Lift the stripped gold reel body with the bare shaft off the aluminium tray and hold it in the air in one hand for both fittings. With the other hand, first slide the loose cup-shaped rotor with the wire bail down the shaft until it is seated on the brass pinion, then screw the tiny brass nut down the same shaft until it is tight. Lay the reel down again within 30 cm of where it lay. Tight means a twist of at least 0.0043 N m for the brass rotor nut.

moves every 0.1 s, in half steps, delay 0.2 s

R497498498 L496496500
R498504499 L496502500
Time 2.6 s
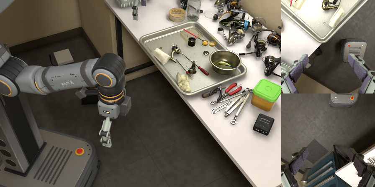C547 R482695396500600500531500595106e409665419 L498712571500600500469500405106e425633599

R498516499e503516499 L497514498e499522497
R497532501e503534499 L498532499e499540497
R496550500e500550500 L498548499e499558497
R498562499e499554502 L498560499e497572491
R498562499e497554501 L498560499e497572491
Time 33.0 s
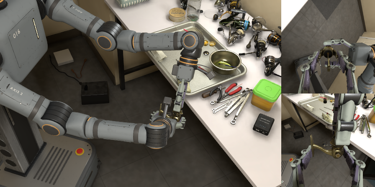C547 R526739443526558577595501468080e432710419 L534727447482582446473443422054e469695507

hold
R496496502500500500500
hold
hold
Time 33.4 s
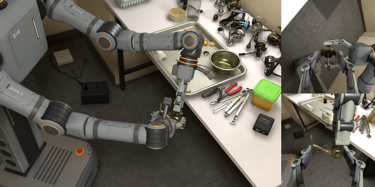C547 R526739443526558578595500468080e432710419 L533726447482582446474443422054e469696508

hold
L497498501
L497500501
L496500500
L496500500
L494500498
hold
L497500498
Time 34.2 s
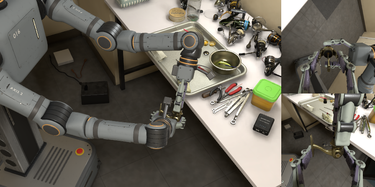C547 R526739443525558578595501468080e432710419 L533727447482582446474443422054e469696507

L498500499
L498502499
L497502501
hold
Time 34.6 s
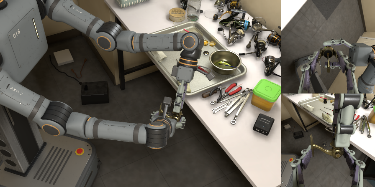C547 R526739443526558578595501468080e432710419 L533727447481582446474443422054e469696507

L493500503
L494498501
L493498500
L497496498
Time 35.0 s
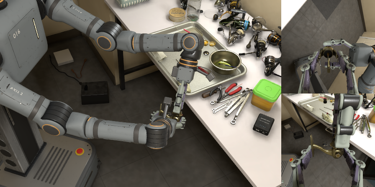C547 R526739443525558578595501468080e432710419 L533728447482582446474443422054e469696507

hold
L498498499
L500500500
L497500501
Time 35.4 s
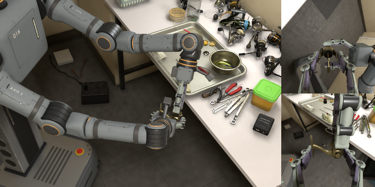C547 R526739443526558578595501468080e432710419 L533728447482582446474443422054e469696507

hold
hold
hold
L496502500
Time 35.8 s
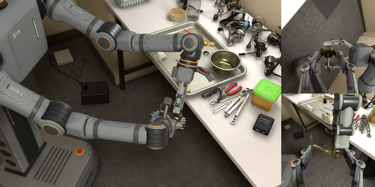C547 R526739443526558578595501468080e432710419 L533728447482582446474443422054e469696507

L497504498
L495506497
L496506495
L495506497
R497496501500500500500 L496498502500500500500
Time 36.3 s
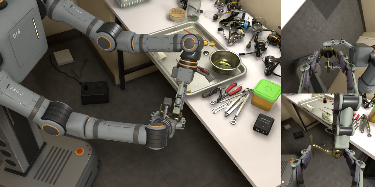C547 R526739442526558578595501468080e432710419 L533728446481582446474443422054e469696507

L496496502
R497496501
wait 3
L496498502501500498514
hold
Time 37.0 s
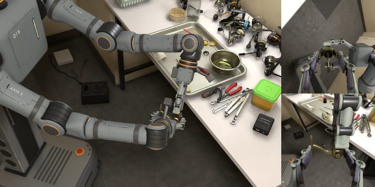C547 R526739442525558578595501468080e432710419 L533728446481582446474443422054e469696507

hold
hold
hold
L500484512
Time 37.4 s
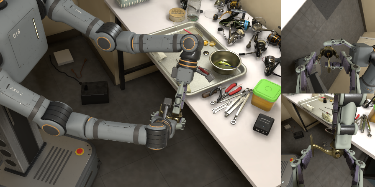C547 R526739442525558577595501468080e432710419 L533728446482583447473444422068e469696507

L504460531
L509444556498492496500
L510442573497480491494
L504454590498470489500
L499464604499466490486
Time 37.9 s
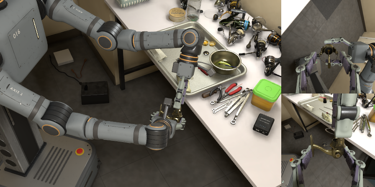C547 R526739442525558578595501468080e432710419 L535722452484583446475444421068e469699511

L495478615503464495500
L492490623507466500488
L488498626511470502500
L486504629514472504491
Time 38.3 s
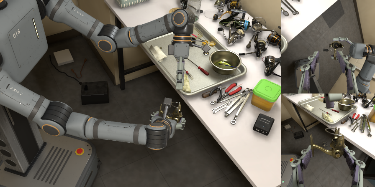C547 R526739442525558578595501468080e432710419 L535716470500583444488445418053e466710523

L486510629514474504500
L485514631517476504492
L485516631517478504500
L483518630517478504493
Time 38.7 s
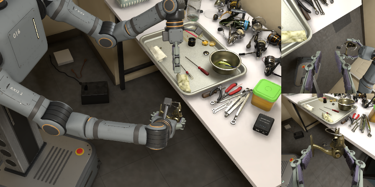C547 R526739442525558578595501468080e432710419 L533717490507586450502450413040e464714536

L481522628517480504500
L483526627518480502493
L481530626519482503500
L482532624521482501494
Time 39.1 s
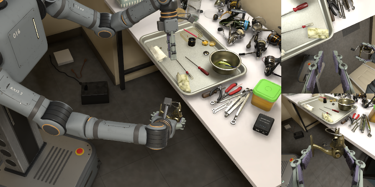C547 R526739442525558577595501468080e432710419 L531720512512591460514458410027e460715554

L480536623521482501500
L481538621523482501500
L480544620524482504500
L482550617525484506500
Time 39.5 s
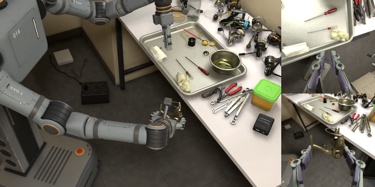C547 R526739442525558577595501468080e432710419 L528726534515595472525469408016e452711573

L482558610526484512500
L482564598527484517500
L482570583525488521500
L484574566519492522500
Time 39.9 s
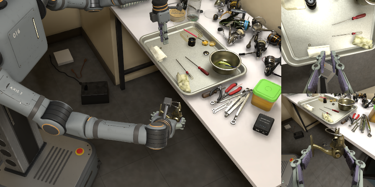C547 R526739443525558577595501468080e432710419 L525737557512599489537486408016e443705587

L486560543512496518500
L491534521
L495510504
hold
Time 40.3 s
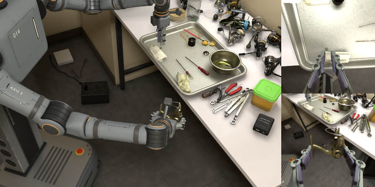C547 R526739442525558577595501468080e432710419 L523748568502600499542499409016e444708584

hold
hold
hold
hold
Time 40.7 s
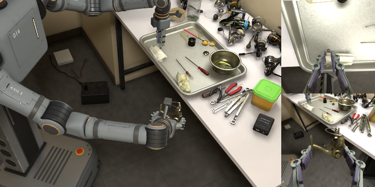C547 R526739443525558577595501468080e432710419 L523750568500600501542501409016e444709583

L498496499
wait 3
L497498498
L498502499500498500500
L500506500
L502510501500496500500
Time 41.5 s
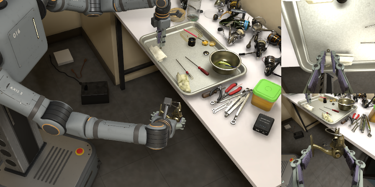C547 R526739442525558577595501468080e432710419 L523750568500600501542501409016e444709583

L502510501
L502510501500496500500
L502510501
L500510500500496500500
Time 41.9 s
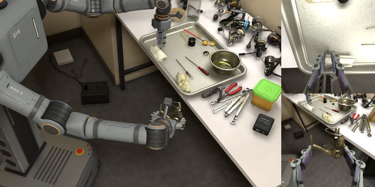C547 R526739442525558577595501468080e432710419 L524752568500600501544501410016e445710581

L498510499
L498510499
L497512501501500498500
L497512501
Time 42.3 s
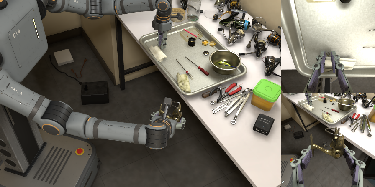C547 R526739442525558577595501468080e432710419 L524754569499600501545501411016e445711580

L497512501
L497496501
hold
hold
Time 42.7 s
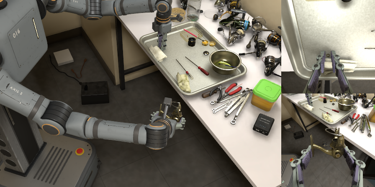C547 R526739442525558577595501468080e432710419 L524756569500600501545501411016e444712580

hold
L497498498
hold
hold
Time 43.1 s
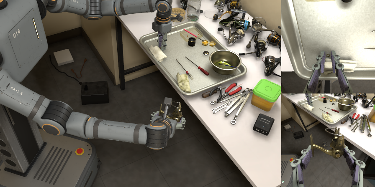C547 R526739443525558577595501468080e432710419 L524756569500600501545501411016e444712580

hold
L496498500500500500492
hold
hold
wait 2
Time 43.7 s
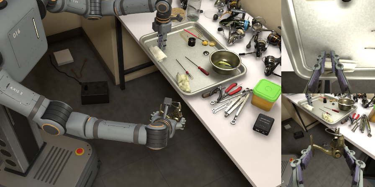C547 R526739442525558577595501468080e432710419 L524756569500600501545501411010e444712580

hold
L499478497500500500497
L499456494498498499500
L501436487494486494500
L501430477488474490500
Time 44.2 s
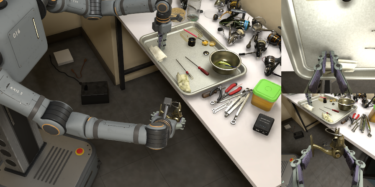C547 R526739442525558577595501468080e432710419 L524755569500600501545501411009e444712580

L503428466481464485500
L505428456476462485500
L507430441475460487500
L511432428472462492500
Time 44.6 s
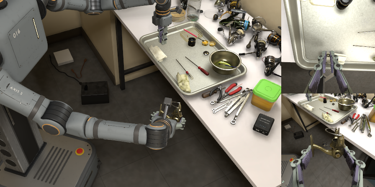C547 R526739443525558578595501468080e432710419 L525743564507600494558491419009e444705586

L510434414471462498500
L512436403469464504500
L513440392467466510500
L514444383468468513500
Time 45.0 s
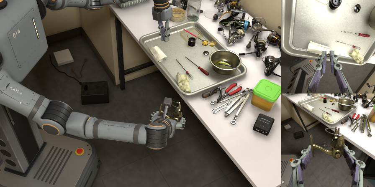C547 R526739442525558577595501468080e432710419 L527732554514597482573478435009e445704586

L514448376469470515500
L513452373470472517500
L512456370474474519500
L513460368476476518500
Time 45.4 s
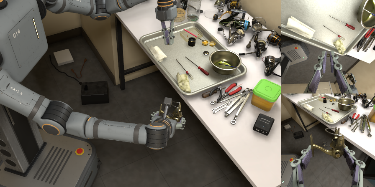C547 R526739443525558577595501468080e432710419 L530723534512594467586473456009e454709573

L513466366478478519500
L512470367478480519500
L510476366480480520500
L510480366481482521500
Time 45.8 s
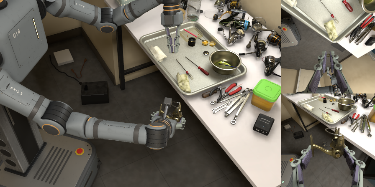C547 R526739442525558577595501468080e432710419 L533716512507589454594479473009e463711554

L508488365484482525500
L506494366485482526500
L505504367490482530500
L501512372496484533500
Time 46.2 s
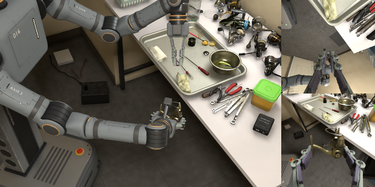C547 R526739442525558577595501468080e432710419 L535713488501584445599490486009e468709535

L498522385501488532500
L495530397506492528500
L492536416508496522500
L491536437507498514500
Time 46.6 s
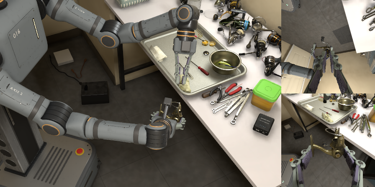C547 R526739442526558577595501468080e432710419 L536715463488581442599512496009e470699516

L492526464505500508500
hold
L498502499
hold
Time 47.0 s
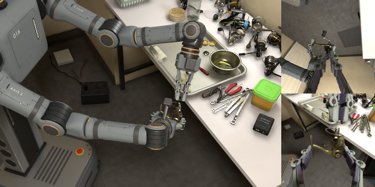C547 R526739442525558577595501468080e432710419 L535721452481582446598521497009e471694510

hold
hold
hold
L496498502
L495498504
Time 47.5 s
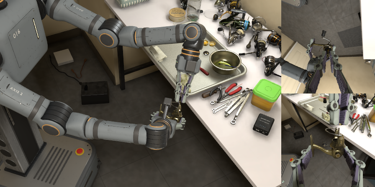C547 R526739442525558577595501468080e432710419 L535721452481582445598521497009e471694510

hold
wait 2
L497500498
L496504495
L494510491
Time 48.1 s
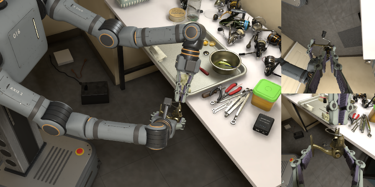C547 R526739442525558577595501468080e432710419 L535721453481582445598521497009e471695510

L492514490
L492516490
L492514490
L493510493
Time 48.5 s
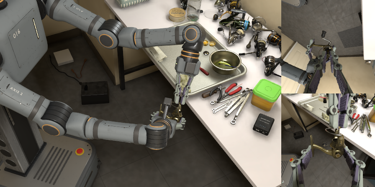C547 R526739442525558577595501468080e432710419 L535723451481582445598521497009e470695510

L495504497
hold
hold
hold
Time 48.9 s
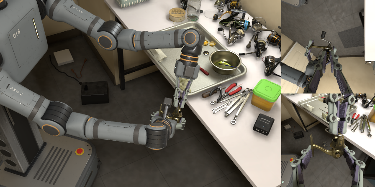C547 R526739442525558577595501468080e432710419 L534725450481582445598521497009e470696509

L496498500
L495498497
L494502494498498499500
L493506493
L493508493
L493508493500500500500
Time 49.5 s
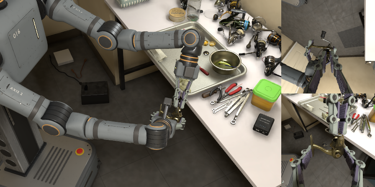C547 R526739442525558577595501468080e432710419 L534726449481582445598521497009e470696509

L494508494
L494510494
L494508494
hold
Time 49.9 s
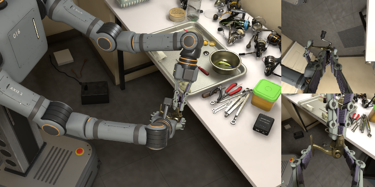C547 R526739442525558577595501468080e432710419 L533728448482581445598521498009e469697508

R497496501 L496498502
L496496502
hold
hold
hold
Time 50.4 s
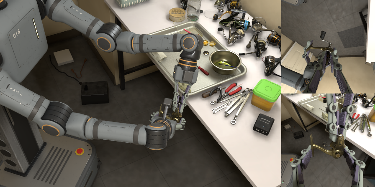C547 R526739442525558577595501468080e432710419 L533729447482581445598521498009e469697508

hold
L497498501500500500503
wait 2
L496494500
L498490496
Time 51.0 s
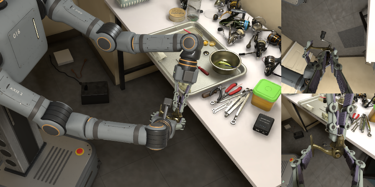C547 R526739442525558577595501468080e432710419 L533728447482581445598521498012e469697508

hold
L498492499
hold
L496496502500500500495
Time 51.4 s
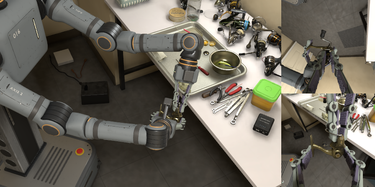C547 R526739442525558577595501468080e432710419 L533728447482581445598521498012e469696508

hold
hold
L497498501
hold
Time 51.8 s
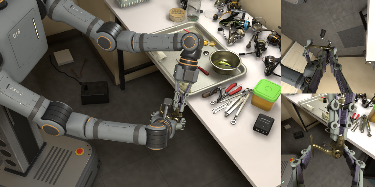C547 R526739442525558578595501468080e432710419 L533727447481581445598521498005e469696508

hold
L497498501500500500504
hold
hold
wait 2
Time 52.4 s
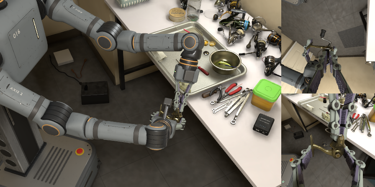C547 R526739442525558577595501468080e432710419 L534727447481581445598521498009e469695508

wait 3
L494498501500500500503
L494502498500500500503
L493504496498510492503
L493506496491542470503
L495504497481576448495
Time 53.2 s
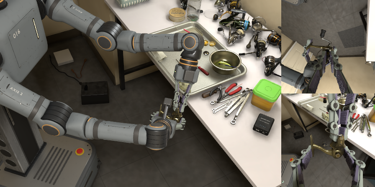C547 R526739442525558577595501468080e432710419 L533728446481581445598521498012e469696507

R496496502 L495504497476598434500
L497502498474604429500
L496500500474606429500
L496500500476606427500
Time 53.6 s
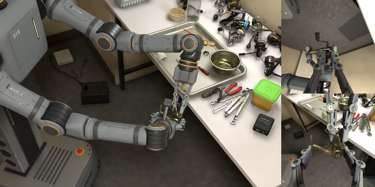C547 R526740442526558577595502467080e432710418 L533728446481581445593496462011e469696507

L496500500474606429500
L496502500474606429500
L497502498474606429500
L496500500476606427500
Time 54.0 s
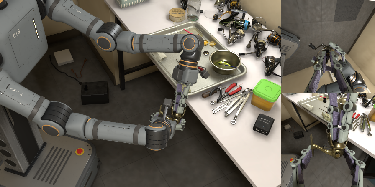C547 R526740442525558577595502468080e432710419 L533728446481581445542456421009e469696507

L496500500476606427500
L496500500476606427500
L496502500474606429500
L497502498474606429500
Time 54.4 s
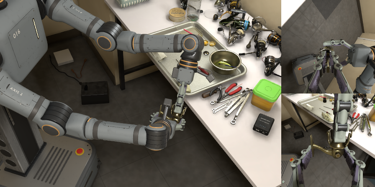C547 R526740442525558577595502468080e432710419 L533728446481581445468442425009e469696507

L496500500474606429500
L496500500476606427500
L494500498476606427500
L494502498474606429500
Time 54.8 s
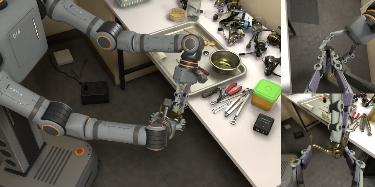C547 R526740442525558577595502467080e432710419 L533728446480581445412461474009e469695507

L497502498474606429500
L497502498474606429500
L496500500474606429500
L496500500476606427500
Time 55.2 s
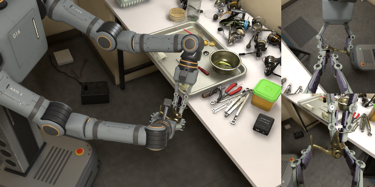C547 R525740442525558577595502467080e432710419 L533728446480581445411508545009e469695507

L496500500476606427500
L496502500474606429500
L496502500474606429500
L496502500477594435500
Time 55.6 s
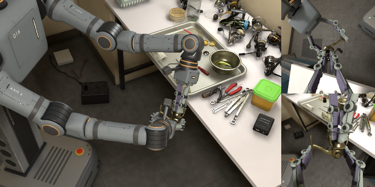C547 R526740442525558577595502468080e432710419 L533728446481582446466546582009e469695507

L496500500483564456500
hold
hold
hold
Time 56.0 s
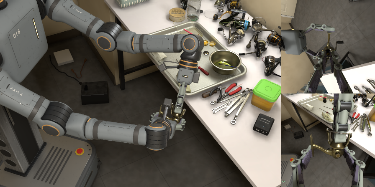C547 R526740442525558577595502468080e432710419 L533728446481582445523558578009e469696507

L496498502500500500503
hold
hold
hold
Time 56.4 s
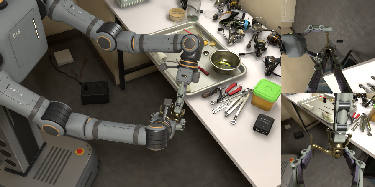C547 R526740442525558577595502468080e432710419 L533728446481581445528558577012e469696507

hold
L496496502
L497494505500498500496
L498492506
hold
